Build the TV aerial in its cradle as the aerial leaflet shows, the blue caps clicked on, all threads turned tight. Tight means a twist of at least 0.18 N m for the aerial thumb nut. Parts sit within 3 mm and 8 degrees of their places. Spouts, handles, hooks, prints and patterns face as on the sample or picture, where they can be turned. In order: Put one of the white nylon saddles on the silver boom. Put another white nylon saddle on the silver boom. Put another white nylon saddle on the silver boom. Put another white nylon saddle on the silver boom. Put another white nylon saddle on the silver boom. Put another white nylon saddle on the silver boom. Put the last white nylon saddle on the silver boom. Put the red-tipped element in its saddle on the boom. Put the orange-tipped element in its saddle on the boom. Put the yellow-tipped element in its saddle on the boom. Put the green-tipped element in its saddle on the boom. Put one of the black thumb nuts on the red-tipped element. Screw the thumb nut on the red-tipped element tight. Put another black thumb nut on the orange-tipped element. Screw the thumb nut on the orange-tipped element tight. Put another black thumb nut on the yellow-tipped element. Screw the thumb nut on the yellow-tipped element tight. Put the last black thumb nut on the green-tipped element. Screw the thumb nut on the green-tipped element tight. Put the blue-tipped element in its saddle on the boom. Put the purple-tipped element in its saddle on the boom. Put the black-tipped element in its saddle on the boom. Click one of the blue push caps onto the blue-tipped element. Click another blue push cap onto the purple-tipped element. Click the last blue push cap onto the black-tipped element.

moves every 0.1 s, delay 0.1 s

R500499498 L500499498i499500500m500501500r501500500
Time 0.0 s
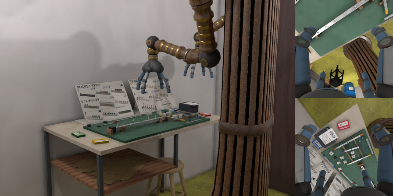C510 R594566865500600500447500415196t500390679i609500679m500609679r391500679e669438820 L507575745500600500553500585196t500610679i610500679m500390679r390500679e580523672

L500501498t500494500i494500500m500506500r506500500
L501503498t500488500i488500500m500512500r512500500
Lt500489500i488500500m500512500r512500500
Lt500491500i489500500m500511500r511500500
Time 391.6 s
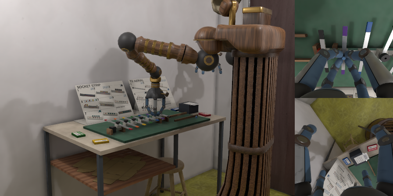C510 R626566939500600500446500416196t500390679i609500679m500609679r391500679e709479877 L512624789500600500497500400017t500518678i517500678m500482678r482500677e472504706

L502482500t500499501i500500501m500500501r501500501
L513476505t500495498i492500497m500508497r508500497e505485509
L526474511t500498500i499500500m500501500r501500500e507484520
L537480517t500495498i493500497m500507497r506500497e507491531
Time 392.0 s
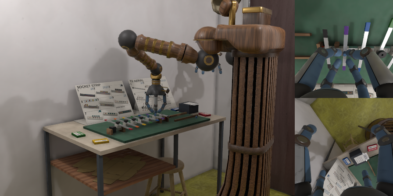C510 R626566939500600500446500416196t500390679i609500679m500609679r391500679e709479877 L514617790500600500497500400022t500521678i521500678m500479678r479500678e473499707

L543488521t500488494i484500491m500516491r516500491e508497539
L544494522t500499500i499500500m500501500r501500500e510501544
L545496522t500506503i507500504m500493504r493500504e511504545
L545498521e513506545
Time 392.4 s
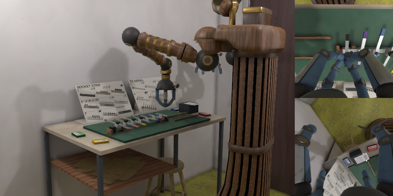C510 R627566940500600500446500416196t500390679i609500679m500609679r391500679e709479877 L532611800499600500497500400006t500513675i512500674m500488674r488500674e477496723

L545499520r495500503e516506545
L546499521e518507545
L546499521e520508545
L545501521e523508544
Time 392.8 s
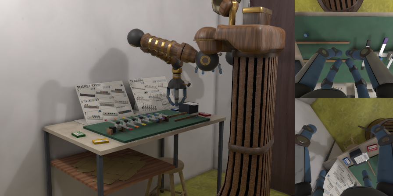C510 R626566939500600500446500416196t500390679i609500679m500609679r391500679e709479877 L552610810499600500497500400022t500521679i520500678m500479678r479500679e484498743

L545502522e524509542
L545504522e526511541
L543505520e528511539
L539506517e526512534
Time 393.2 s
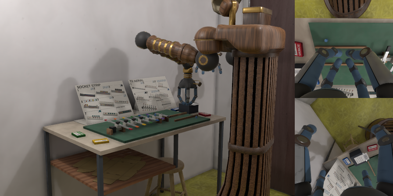C510 R626566940500600500446500416196t500390679i609500679m500609679r391500679e709479877 L571612821500600500497500400022t500521679i520500678m500479679r479500679e495502762

L533507515e523512528
L524508511e518510521
L516506506
L508503502
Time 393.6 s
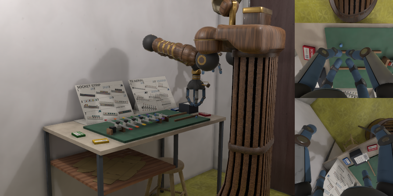C510 R627566940500600500446500416196t500390679i609500679m500609679r391500679e709479877 L586615828499600500497500400022t500521679i520500678m500479679r479500679e505506775

hold
hold
hold
L500509499
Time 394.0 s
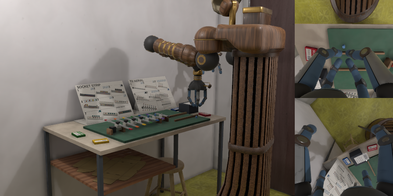C510 R626566939500600500446500416196t500390679i609500679m500609679r391500679e709479877 L588616829500600500497500400022t500521679i520500678m500479679r479500679e506507777

L500520500
L500528500e504518507
L500531499e504519507
L500528499e502519505
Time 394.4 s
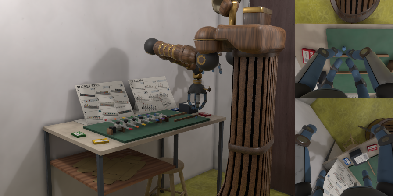C510 R626566939500600500446500416196t500390679i609500679m500609679r391500679e709479877 L588624830500600500497500400022t500521679i520500678m500479679r479500679e507512778

L500523498e502516504
L500516498e502511503
L501510498t500497500i498500500m500502500r503500500e501508502
L501506498t500495500i496500500m500504500r505500500e500506501
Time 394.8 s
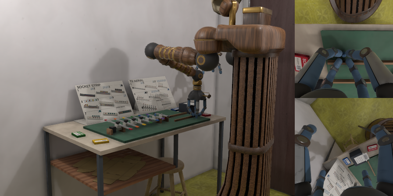C510 R626566939500600500446500416196t500390679i609500679m500609679r391500679e709479877 L588635830500600500497500400022t500521679i520500678m500479679r479500679e508519780

L500503499t500495500m500505500r505500500e502503502
Lt500495500i496500500m500505500r506500500
Lt500495500i496500500m500505500r506500500
Lt500499500i496500500m500501500r506500499
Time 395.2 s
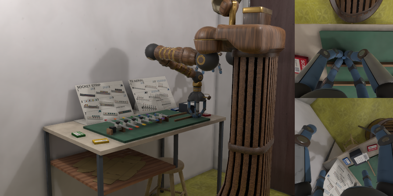C510 R626566939500600500446500416196t500390679i609500679m500609679r391500679e709479877 L588637830500600500497500400013t500516679i517500679m500483679r483500679e508520781

Lt500498499i498500499m500503499r504500498
L500498498t500495497i494500496m500508496r508500495
L500490498t500492495i490500493m500512493r512500492
L500479498
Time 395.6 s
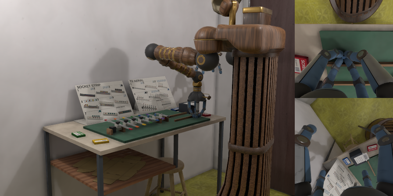C510 R626566939500600500446500416196t500390679i609500679m500609679r391500679e709479877 L588636830500600500497500400010t500514679i516500679m500484679r486500680e508519780

L495467496m499511494r511500494e494480492
L488459494e488474485
L477460488t500494497i492499496m499509495r509500495e482472477
L466468483t500493496i491499495m499510494r511500494e477476470
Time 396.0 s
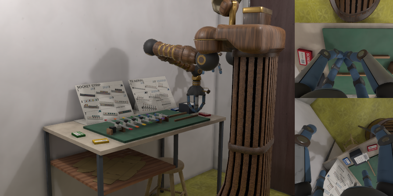C510 R626566940500600500446500416196t500390679i609500679m500609679r391500679e709479877 L585623829500600501497501400009t500514679i515500678m501485679r486500679e505511776

L458477481e472483464
L454486479e471489461
L453493478r511501494e473492460
L453497478e475495460
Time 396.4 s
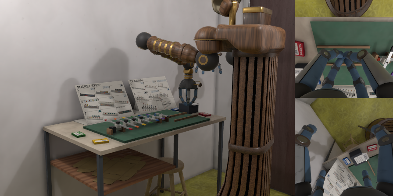C510 R626566939500600500446500416196t500390679i609500679m500609679r391500679e709479877 L568612821500600501497501400009t500513678i515500678m500485679r486500679e493502759

L453499478t500494497i492500496m499510495r510501495e477495459
L453501477i493500497m499509496r508500496e480495459
L453504477t500495498i494500497m499507496e482499460
L453505478t500494497i493500496m499509495e484501461
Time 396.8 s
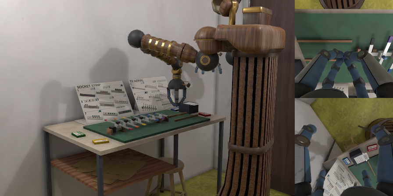C510 R626566939500600500446500416196t500390679i609500679m500609679r391500679e709479877 L547612811500600501497501400009t500514679i515500678m500485679r486500679e482499740

L458507480i491500496m499510495r510501495e487502466
L464508483t500493496i490500495m499511494r511501494e490503472
L474508487e493504480
L484507492t500494497i492500496m499509496r509500495e496504489
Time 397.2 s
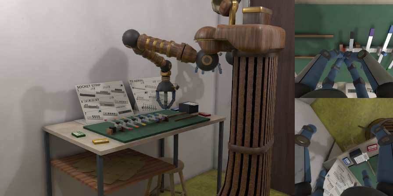C510 R626566939500600500446500416196t500390679i609500679m500609679r391500679e709479877 L528615802500600500497500400009t500514679i515500678m500485679r486500679e476499723

L493504496t500495497i494500497m499507496r508500496
hold
L500499498
hold
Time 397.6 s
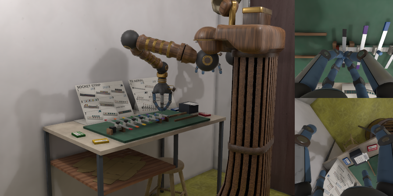C510 R626566939500600500446500416196t500390679i609500679m500609679r391500679e709479877 L524617800500600500497500400010t500514679i515500678m500485679r486500679e475500720

hold
hold
L500501499
L500503499
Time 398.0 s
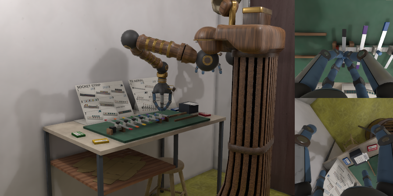C510 R626566939500600500446500416196t500390679i609500679m500609679r391500679e709479877 L523617800500600500497500400010t500514679i515500678m500485679r486500679e475500720

L500505499
L500505499
L500505499
L500505499
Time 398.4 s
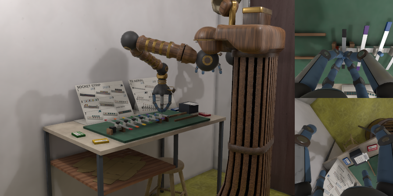C510 R626566939500600500446500416196t500390679i609500679m500609679r391500679e709479877 L523620800500600500497500400010t500514679i515500678m500485679r486500679e475502720

L501504499
L501504498
L501505498
L500505499
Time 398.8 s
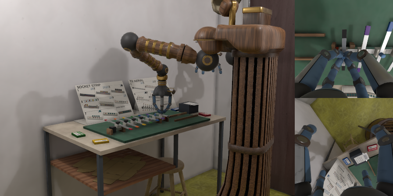C510 R626566939500600500446500416196t500390679i609500679m500609679r391500679e709479877 L523622800500600500497500400010t500514679i515500678m500485679r486500679e475503721

L500502499
hold
hold
L500500498
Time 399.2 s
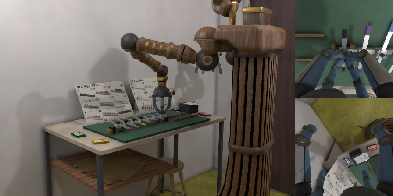C510 R626566939500600500446500416196t500390679i609500679m500609679r391500679e709479877 L523623800500600500497500400010t500514679i515500678m500485679r486500679e475504721

L499501497t500490495i486499492m500515492r515500491
L499502497t500483490i476499484m500525484r525500483
L499503498t500478485i468500477m500532477r532500476
L499504498t500476483i465500473m499536473r535501473
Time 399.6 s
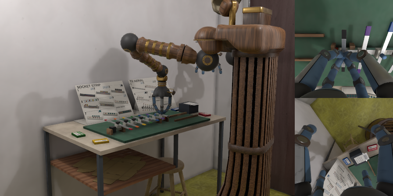C510 R626566939500600500446500416196t500390679i609500679m500609679r391500679e709479877 L523623800500600500497500400008t500513678i514500678m500485678r487500679e475505721

L500505498t500474481i462500470m499539470r538501470e501502505
L500506498t500473480i461500468m499541467r540501468
L499506498
L499506498i461500469
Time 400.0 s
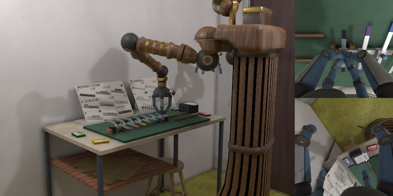C510 R627566939500600500446500416196t500390679i609500679m500609679r391500679e709479877 L523623800500600500497500400007t500512677i514500677m500486678r488500678e475504721

Lt500473480m500540468r540500467
L500506498
hold
Lt500479486i470500478m500532477r532500477
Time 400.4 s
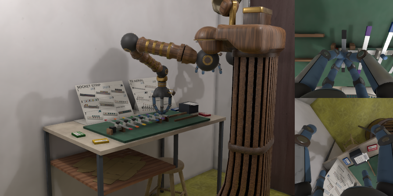C510 R627566939500600500446500416196t500390679i609500679m500609679r391500679e709479877 L523624800500600500497500400007t500511677i514500677m500486678r488500678e475505721

L500502499t500493496i489500494m500512494r512500494
L501498499t500501500i501500500m500499500r499500500
L501498499t500501500
Lt500501499i501500499m500498499r499500499
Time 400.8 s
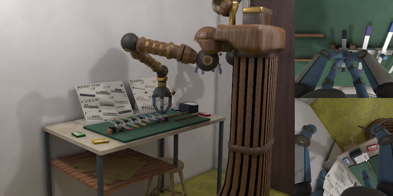C510 R626566939500600500446500416196t500390679i609500679m500609679r391500679e709479877 L523623800500600500497500400011t500514678i516500678m501484679r486500679e475504721

Lt500501499i501500499m500498499r498500499
Lt500505500i505500500m500495500r493500500
Lt500509500i508500501m500493501r490500500
L500498499t500507501i506500501m499495501r493500501
